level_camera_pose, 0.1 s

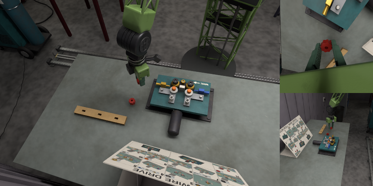R -62 672 489, 0 100 0, 43 0 -90, 31. Base. Camera 1648, -8 84 54, 100 10 0
R484668372500600500543500410031 B500500500

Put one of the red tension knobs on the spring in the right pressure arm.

R497668366500600500554500416019
